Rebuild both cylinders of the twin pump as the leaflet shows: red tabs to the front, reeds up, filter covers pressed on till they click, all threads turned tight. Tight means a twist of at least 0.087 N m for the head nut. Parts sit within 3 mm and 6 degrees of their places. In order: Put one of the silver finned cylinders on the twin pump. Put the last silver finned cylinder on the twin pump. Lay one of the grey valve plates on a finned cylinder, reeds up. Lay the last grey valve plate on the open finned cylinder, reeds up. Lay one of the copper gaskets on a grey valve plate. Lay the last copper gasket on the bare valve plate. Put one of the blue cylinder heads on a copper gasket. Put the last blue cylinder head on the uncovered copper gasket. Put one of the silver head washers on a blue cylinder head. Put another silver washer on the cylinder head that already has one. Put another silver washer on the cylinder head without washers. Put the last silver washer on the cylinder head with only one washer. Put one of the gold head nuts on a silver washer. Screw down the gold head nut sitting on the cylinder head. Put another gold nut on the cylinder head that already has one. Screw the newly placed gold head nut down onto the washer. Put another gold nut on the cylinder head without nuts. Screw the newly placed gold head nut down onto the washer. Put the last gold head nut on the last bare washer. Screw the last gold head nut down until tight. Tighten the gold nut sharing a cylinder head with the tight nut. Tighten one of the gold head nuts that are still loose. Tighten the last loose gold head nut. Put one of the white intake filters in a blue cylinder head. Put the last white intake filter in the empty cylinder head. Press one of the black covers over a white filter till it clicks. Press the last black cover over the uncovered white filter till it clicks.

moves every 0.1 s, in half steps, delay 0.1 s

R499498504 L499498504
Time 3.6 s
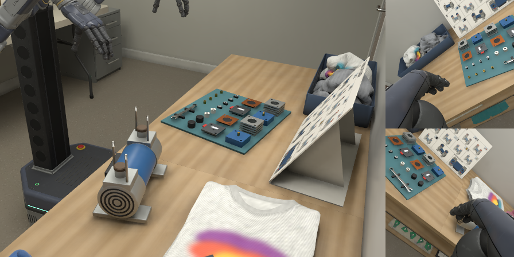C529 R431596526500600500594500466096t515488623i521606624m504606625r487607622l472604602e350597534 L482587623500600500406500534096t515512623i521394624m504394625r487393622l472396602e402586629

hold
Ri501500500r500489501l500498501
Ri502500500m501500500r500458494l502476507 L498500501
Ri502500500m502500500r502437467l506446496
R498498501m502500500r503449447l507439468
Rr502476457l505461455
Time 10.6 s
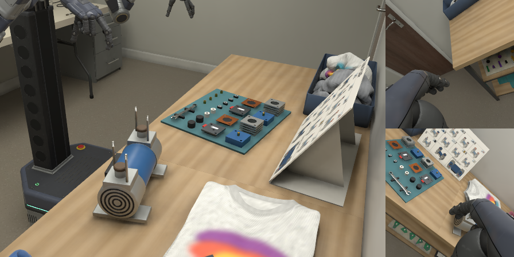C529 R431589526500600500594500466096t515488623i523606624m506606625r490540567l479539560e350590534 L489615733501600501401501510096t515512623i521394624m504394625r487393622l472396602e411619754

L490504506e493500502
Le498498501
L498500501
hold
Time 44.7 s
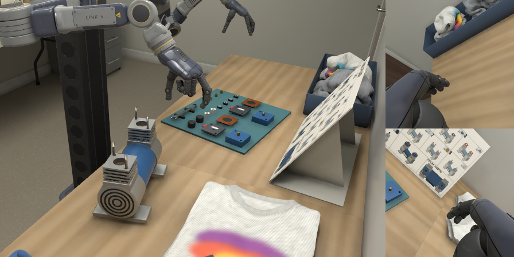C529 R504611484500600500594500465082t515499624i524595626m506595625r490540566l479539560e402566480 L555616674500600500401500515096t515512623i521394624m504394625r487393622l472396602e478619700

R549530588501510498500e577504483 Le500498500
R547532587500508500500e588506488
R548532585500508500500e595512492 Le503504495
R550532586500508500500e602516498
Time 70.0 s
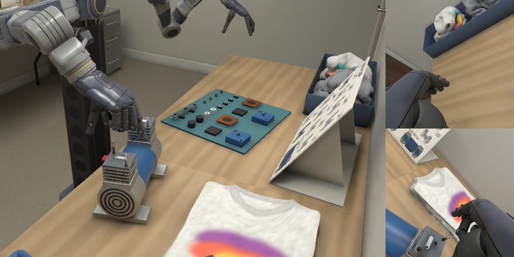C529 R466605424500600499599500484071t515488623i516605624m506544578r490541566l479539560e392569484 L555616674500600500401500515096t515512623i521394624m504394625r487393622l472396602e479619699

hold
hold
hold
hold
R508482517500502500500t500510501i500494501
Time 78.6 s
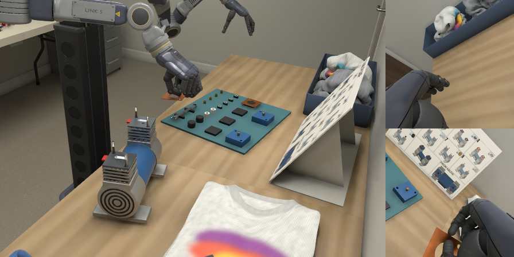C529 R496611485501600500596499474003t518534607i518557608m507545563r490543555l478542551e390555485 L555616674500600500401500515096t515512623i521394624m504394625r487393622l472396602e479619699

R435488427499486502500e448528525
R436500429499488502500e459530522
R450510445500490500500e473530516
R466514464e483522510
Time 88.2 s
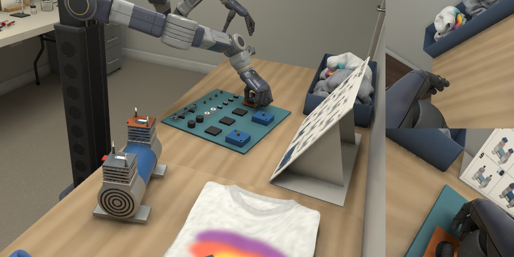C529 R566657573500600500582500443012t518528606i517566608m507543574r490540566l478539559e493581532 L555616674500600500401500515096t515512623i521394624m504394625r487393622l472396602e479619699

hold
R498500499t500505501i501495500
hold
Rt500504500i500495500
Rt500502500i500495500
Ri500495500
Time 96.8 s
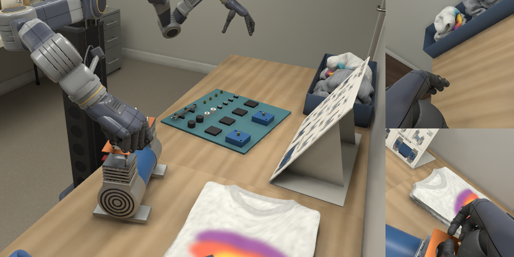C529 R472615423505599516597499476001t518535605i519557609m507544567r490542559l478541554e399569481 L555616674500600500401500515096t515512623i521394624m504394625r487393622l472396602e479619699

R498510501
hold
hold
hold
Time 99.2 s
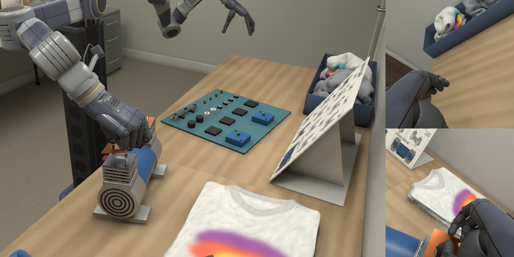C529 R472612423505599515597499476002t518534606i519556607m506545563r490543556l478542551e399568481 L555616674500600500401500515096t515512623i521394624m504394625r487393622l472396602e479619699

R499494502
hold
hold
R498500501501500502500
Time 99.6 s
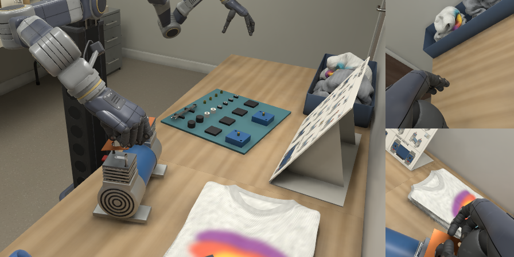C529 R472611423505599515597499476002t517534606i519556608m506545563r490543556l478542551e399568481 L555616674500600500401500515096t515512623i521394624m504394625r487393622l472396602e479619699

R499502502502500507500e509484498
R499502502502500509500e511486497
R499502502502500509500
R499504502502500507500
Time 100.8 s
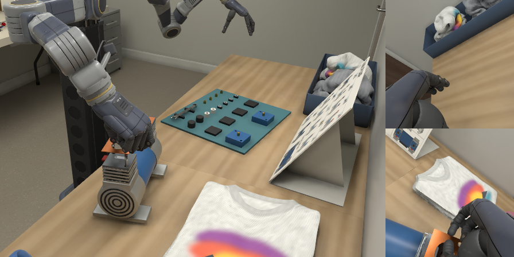C529 R472614423491598519596514475002t517534606i519556608m506545563r490543556l478542551e406564479 L555616674500600500401500515096t515512623i521394624m504394625r487393622l472396602e479619699

hold
R499504502
R499510502502502501500
R499510502
R498508501
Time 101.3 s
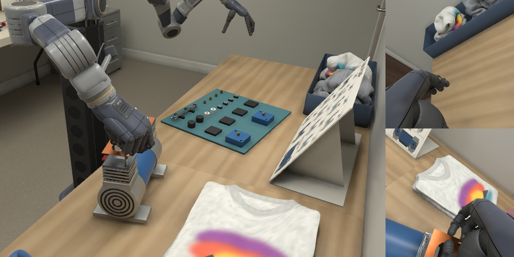C529 R472616423491597520596514474002t517534606i519556608m506545563r490543556l478542551e406565479 L555616674500600500401500515096t515512623i521394624m504394625r487393622l472396602e479619699

R498504501
hold
hold
R499510502
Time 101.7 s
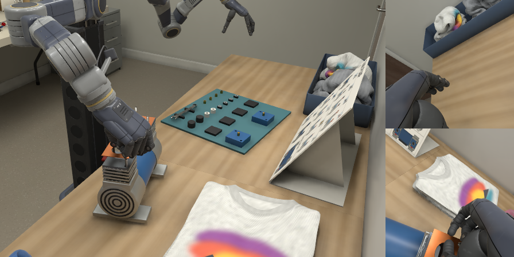C529 R472617423491598520596514474002t517534606i519556608m506545563r490543556l478542551e406565479 L555616674500600500401500515096t515512623i521394624m504394625r487393622l472396602e479619699

R499522502
R499526502
R498522501
R498512501
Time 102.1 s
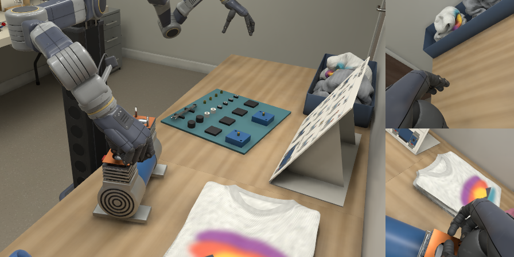C529 R473622423491598520596514474002t517534606i519556608m506545562r490543556l478542551e407568479 L555616674500600500401500515096t515512623i521394624m504394625r487393622l472396602e479619699

R498504501
hold
R498502501500500500500
Re498494501
Rt501505496m500500501
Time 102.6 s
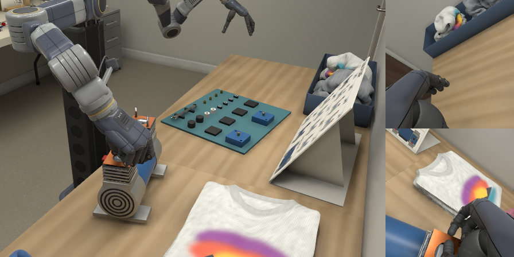C529 R473622423491598519596514475002t517534606i519556608m506545562r490543556l478542551e406568479 L555616674500600500401500515096t515512623i521394624m504394625r487393622l472396602e479619699

hold
Rt501504498i500497499
Rt500501499i500499499
Rt500499500i500501500m500500501
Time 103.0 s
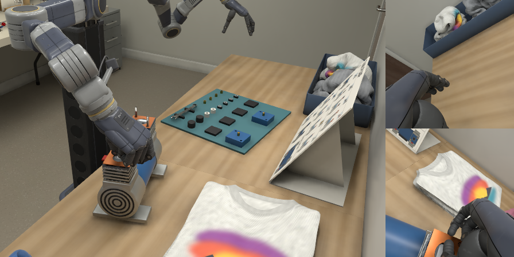C529 R473622423491598519596514474002t517534606i518556608m506545562r490543556l478542551e406567479 L555616674500600500401500515096t515512623i521394624m504394625r487393622l472396602e479619699

Rt500497500i500502500m500500501
Rt500496501i500504500m500500501
Rt500495501i500505500m499500500
Rt500496500i499508500m500500504r500498503l501498502
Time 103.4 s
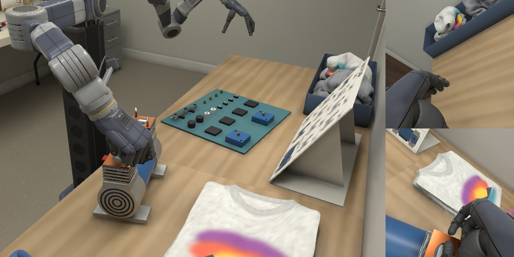C529 R473622423491598519596514474007t517531607i519559608m506545562r490543556l478542551e406567479 L555616674500600500401500515096t515512623i521394624m504394625r487393622l472396602e479619699

Ri499506500m500497508r500499503l500499502
R496502499m500499510r500498507l501498505
Rm500500513r500499505
R494502498m500501512r500500504l500500502
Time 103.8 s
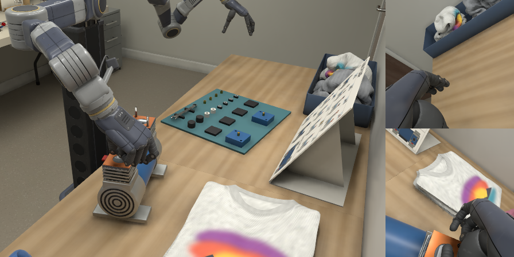C529 R473622423491598519596514475012t517527607i518566608m506543569r490541562l479540555e407568479 L555616674500600500401500515096t515512623i521394624m504394625r487393622l472396602e479619699

R496482499m500501509r500500502l500500502
R496458501r500500502l500499502
R498440501m499500503l501499503
R499434504m500499496r500499501
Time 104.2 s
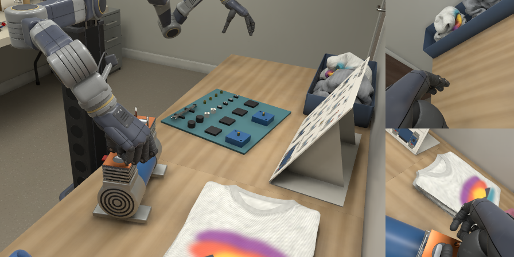C529 R472617423491598520596514474013t517527607i518566608m506544580r490541565l478539558e406564479 L555616674500600500401500515096t515512623i521394624m504394625r487393622l472396602e479619699

R501444502m500499494
R501460502r500500501e506472502
R499478502e504482501
hold
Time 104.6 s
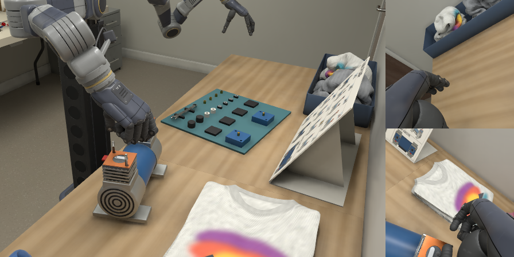C529 R472606423491598520596514474013t517527607i518566608m506543575r490540566l479539559e407559479 L555616674500600500401500515096t515512623i521394624m504394625r487393622l472396602e479619699

hold
hold
hold
Rt500498504i499504506m500500504
Rt500488513i500516515m499502520
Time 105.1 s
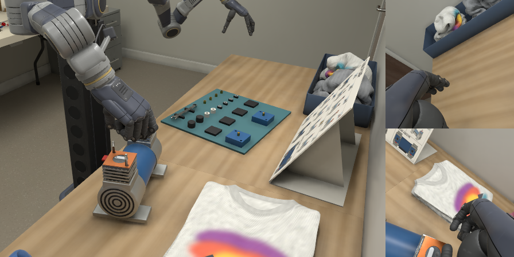C529 R472606423491598520596514474015t517526609i517569612m506543577r490540566l479539560e407559479 L555616674500600500401500515096t515512623i521394624m504394625r487393622l472396602e479619699

Rt500475517i501530516m498523542
Rt499467512i504532509m500555544
Rt500473504i506522501m501553528
Rt498486500i505509499m502536510
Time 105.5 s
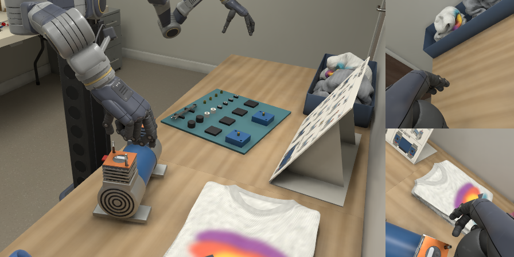C529 R472606423491598520596514474087t517494624i520604625m505589625r490540566l479539560e407559479 L555616674500600500401500515096t515512623i521394624m504394625r487393622l472396602e479619699

Rt498494498m501518500
Rt498498499
Ri501501500
hold
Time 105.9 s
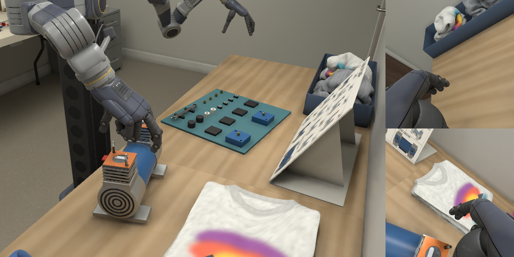C529 R472606423491598520596514474096t515488623i523606624m506606625r490540566l479539560e407559479 L555616674500600500401500515096t515512623i521394624m504394625r487393622l472396602e479619699

hold
R512488518498502499500t500511502i500493501m500492500
R526484536498504499500i500488501m500488500
R540498558496506499500m500488500
R557520575494508498500t500505500i500495498m500495500e471498507
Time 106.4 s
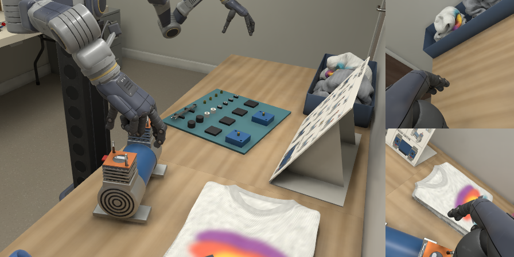C529 R478605430492598518595514471081t515498625i523593627m506595625r490540566l479539560e403558480 L555616674500600500401500515096t515512623i521394624m504394625r487393622l472396602e479619699

R563532583494508498500t500503500i500500499m500496500e477494508
R563534583494508498500t500503500i500499500
R563534583495510497500t500506500i500497500m500495500r500500499
R565532583495510497500t500501500i500499500m500499500r499500500e513486497
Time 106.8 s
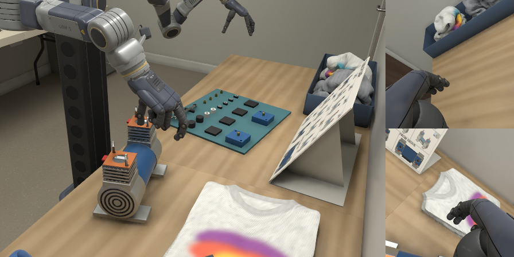C529 R490611445493599515593512466075t515502625i524592626m506592625r490540566l479539560e400558481 L555616674500600500401500515096t515512623i521394624m504394625r487393622l472396602e479619700

R563532583495508497500t500505500i500497500m500497500r500500499l500500499
R563532583494508498500t500498500i500501500m500501500r500499500l500501500
R563534583494510498500e548482492
R565534583495510497500r500500501l500500501e560476493
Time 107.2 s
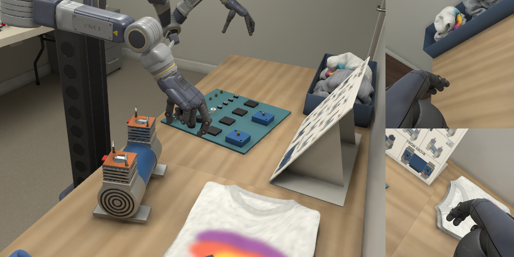C529 R505619463495599511591509459071t515504625i524590626m506590625r490540566l479539559e408553480 L555616674500600500401500515096t515512623i521394624m504394625r487393622l472396602e479619699

R563534583495510497500
R563534583494510498500
R563532581494510498500
R563532581495510497500e590506503
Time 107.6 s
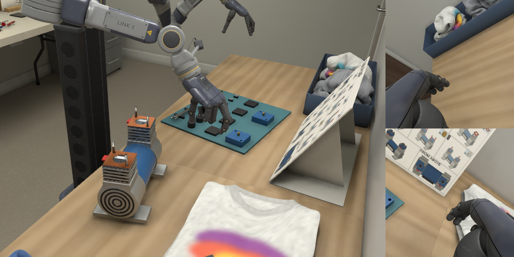C529 R519627481497600507588506452073t515503625i524591625m506591625r490540566l479539560e425552479 L555616674500600500401500515096t515512623i521394624m504394625r487393622l472396602e479619699

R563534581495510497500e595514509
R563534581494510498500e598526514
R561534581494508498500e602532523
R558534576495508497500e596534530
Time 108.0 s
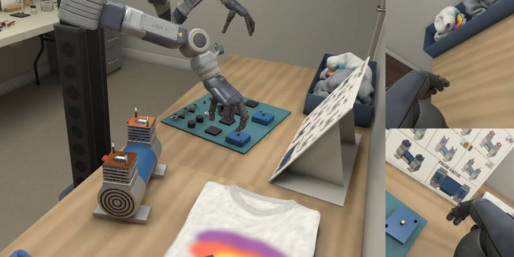C529 R535636501499600502584502446074t515503625i524591625m506591625r490540567l479539560e446556482 L555616674500600500401500515096t515512623i521394624m504394625r487393622l472396602e479619699

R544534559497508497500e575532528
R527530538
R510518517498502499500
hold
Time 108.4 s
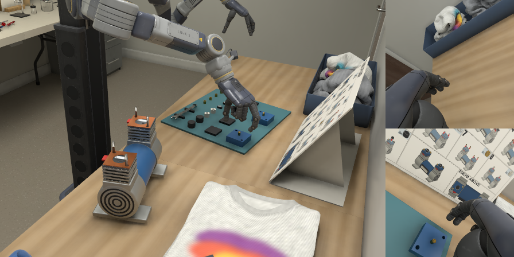C529 R543642510500600500582500443074t515503625i524591625m506591625r490540567l479539560e458561486 L555616674500600500401500515096t515512623i521394624m504394625r487393622l472396602e479619699

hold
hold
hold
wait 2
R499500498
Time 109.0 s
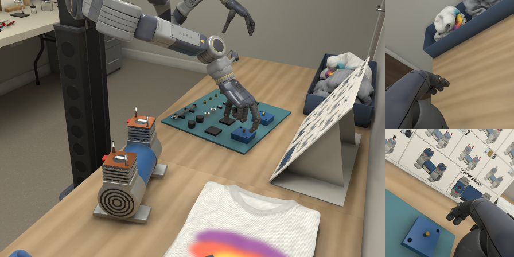C529 R543642510500600500582500443074t515503625i524591625m506591625r490540567l479539560e458562486 L555616674500600500401500515096t515512623i521394624m504394625r487393622l472396602e479619699

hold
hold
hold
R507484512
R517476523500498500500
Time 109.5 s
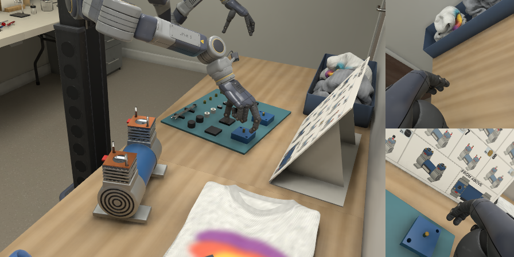C529 R543641510500600500582500443074t515503625i524591625m506591625r490540567l479539560e458561487 L555616674500600500401500515096t515512623i521394624m504394625r487393622l472396602e479619699

R520494526
R519516524500498500500
R509516515
R501504504
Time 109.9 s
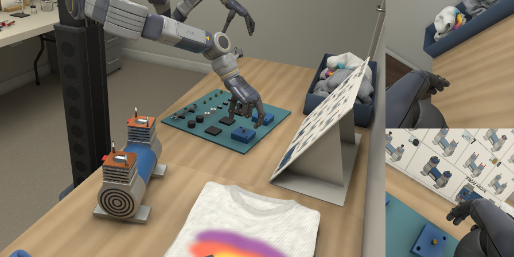C529 R547642515499600500583501444074t515503625i524591625m506591625r490540567l479539560e463563489 L555616674500600500401500515096t515512623i521394624m504394625r487393622l472396602e479619699

hold
hold
R498514499501500498500
R498530499e507516504
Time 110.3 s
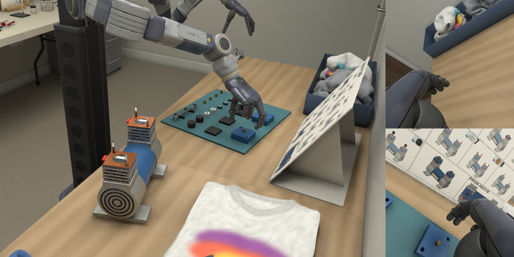C529 R547643515500600500583500444074t515503625i524591625m506591625r490540567l479539560e463564489 L555616674500600500401500515096t515512623i521394624m504394625r487393622l472396602e478619699

R498538499e509518506
R498536499e505518503
R496532501
R496526499
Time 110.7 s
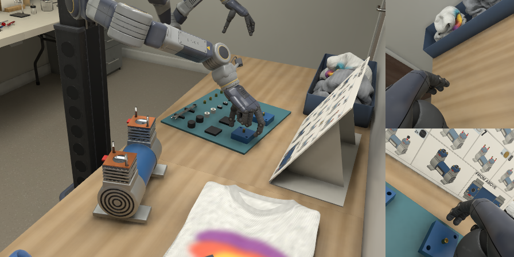C529 R547651515500600500583500444074t515503625i524591625m506591625r490540567l479539560e464568490 L555616674500600500401500515096t515512623i521394624m504394625r487393622l472396602e479619700

R498514499
hold
hold
hold
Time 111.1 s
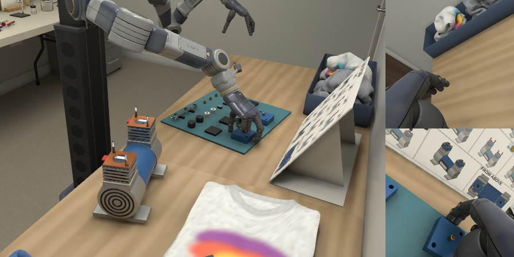C529 R547653515500600500583500444074t515503625i524591625m506591625r490540567l479539560e464570490 L555616674500600500401500515096t515512623i521394624m504394625r487393622l472396602e479619700

Rt500503500i500495500m500495500
hold
Rt500504500m500495500
Rt500503500i500495500m500495500
Rt500503500i500495500m500495500
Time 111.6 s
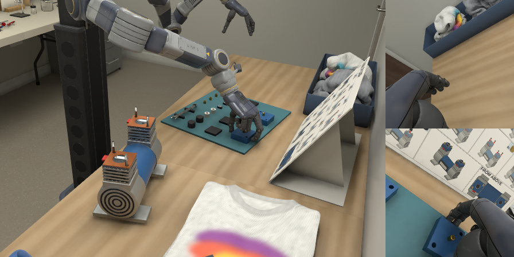C529 R547653515500600500583500444064t515506625i523585625m506585625r490540567l479539560e464569490 L555616674500600500401500515096t515512623i521394624m504394625r487393622l472396602e479619700

Rt500503500i500495500m500495500
Rt500504500i500495500m500495500
Ri500495500m500495500
Rt500499500i500495500m500499500
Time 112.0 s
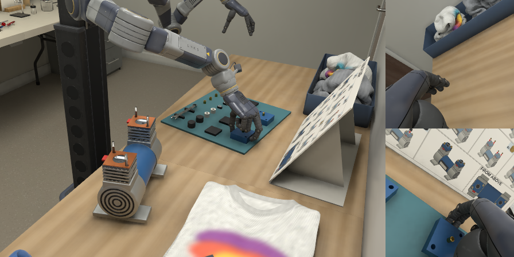C529 R547653515500600500583500444056t515509625i524579626m506579625r490540567l479539560e464569490 L555616674500600500401500515096t515512623i521394624m504394625r487393622l472396602e479619700

Rt500505500i500498500m500498500r500500499l500500499
Rt501514499i500496499m500495499r500500497l500500498
Rt501523498i499492499m500491498l501500497
Rt501523497i499491499m500490498r500500497
R498498499t501523496i499488498m500488497r500500497l501501497
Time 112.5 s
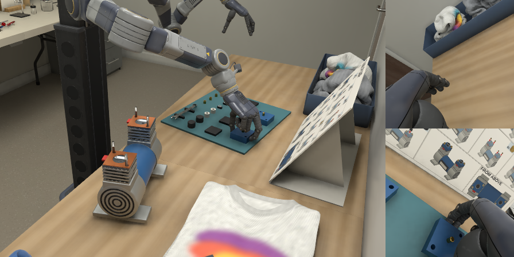C529 R547653515500600500583500444053t515511625i524579625m506579625r490540564l479539558e464569490 L555616674500600500401500515096t515512623i521394624m504394625r487393622l472396602e479619700

Rm500487497r500500497
Rr500500497l500500498
Rr500500497l500500498
R498486499
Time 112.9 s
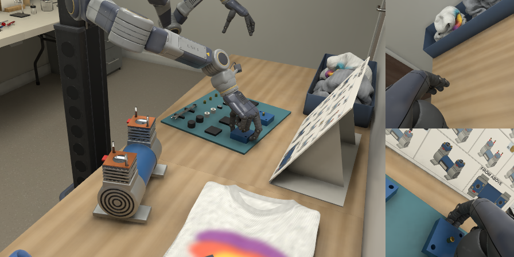C529 R547653515500600500583500444053t515511624i524578625m507578625r490540560l479540554e464569490 L555616674500600500401500515096t515512623i521394624m504394625r487393622l472396602e479619700

R496466499m499488497r500501497l500501498
R484452483500498500500
R461444459500494500500e448458470
R446444440500492500500t502523497r499501499l500501498e429446464
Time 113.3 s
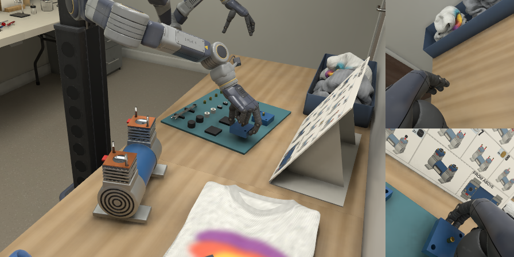C529 R544644511500600500584500446053t515511624i524578625m506578625r490541557l479541552e458563486 L555616674500600500401500515096t515512623i521394624m504394625r487393622l472396602e479619699

R438450432500490500500e416452465
R434456429500490500500e407460469
R434456429500490500500r500502499e408456480
R434456429500490500500e403474484
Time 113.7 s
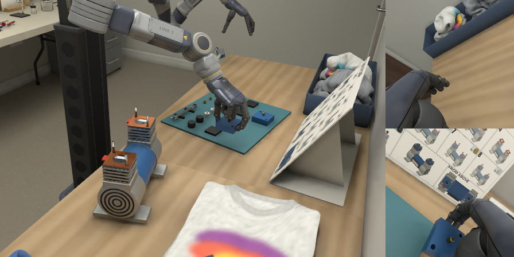C529 R530634496501600500588499452053t515511624i524578625m506578625r490542556l478541551e438553480 L555616674500600500401500515096t515512623i521394624m504394625r487393622l472396602e478619699

R436456429502490501500e400492488
R436456429502490501500e408488496
R434456429500490500500e412476505
R436456429500490500500e416476511
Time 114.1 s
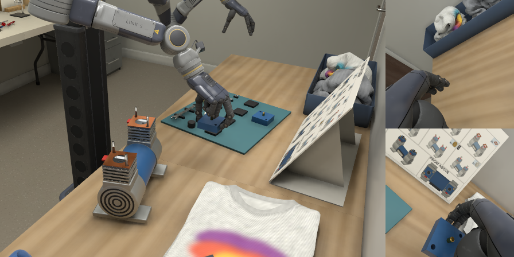C529 R516625480501600500591499459053t515511624i524578625m506578625r490543556l478541551e417549479 L555616674500600500401500515096t515512623i521394624m504394625r487393622l472396602e478619699

R436456429499488502500
R436456429499488502500
R436456431500490500500
R434458429500490500500
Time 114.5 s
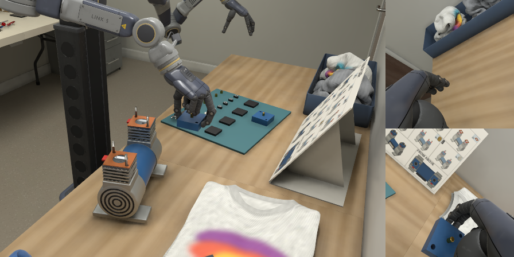C529 R502615464501600500594499466053t515511624i524578625m506578625r490543556l478541551e401550482 L555616674500600500401500515096t515512623i521394624m504394625r487393622l472396602e479619699

R434460429500488500500e453520512
R434464429500488500500e464518511
R433468426499490502500e471522509
R431476426499490502500e480526505
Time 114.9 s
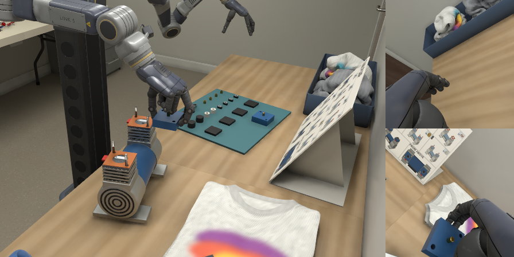C529 R488607448501600500596500473053t516511624i524578625m506578625r490543556l478541551e391555485 L555616674500600500401500515096t515512623i521394624m504394625r487393622l472396602e479619699

R431484424500488500500t500523497i499489499e489526501
R431492424500490500500e499524498
R431498426499490502500e508520494
R442506437498490501500e510520494
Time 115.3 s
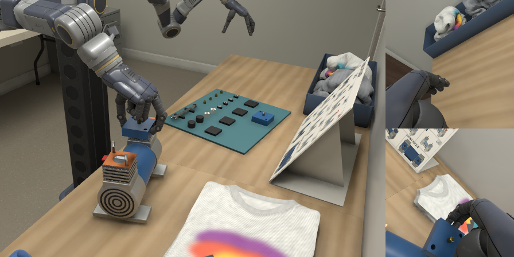C529 R473606431500600501598500481053t515511624i523578625m506578625r490543556l478541551e390560485 L555616674500600500401500515096t515512623i521394624m504394625r487393622l472396602e479619699

R458512456498494499500e510514494
R475512477500496500500
R490502491
hold
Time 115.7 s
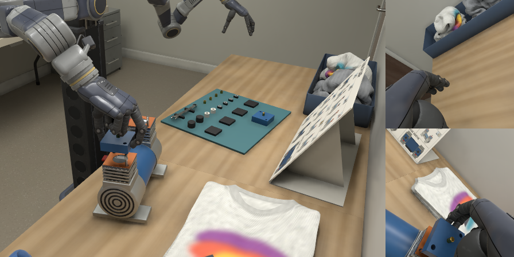C529 R467608424501600501599499485053t515511624i523578625m506578625r490543556l478541551e392563484 L555616674500600500401500515096t515512623i521394624m504394625r487393622l472396602e479619699

hold
hold
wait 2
R499496504
hold
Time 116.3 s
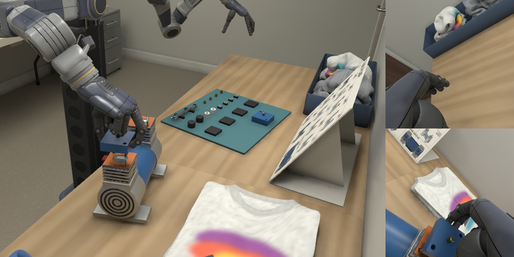C529 R467608424500600501599500485053t515511624i523578625m506578625r490543556l478541551e392563484 L555616674500600500401500515096t515512623i521394624m504394625r487393622l472396602e479619699

hold
hold
R499504502
R502510501500502500500
R502512501
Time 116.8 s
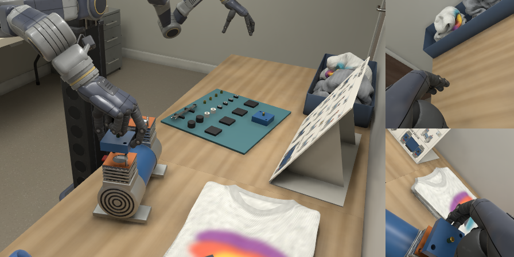C529 R467609424500600501599500485053t515511624i523578625m506578625r490543556l478541551e392563484 L555616674500600500401500515096t515512623i521394624m504394625r487393622l472396602e479619699

R499510502
hold
hold
hold
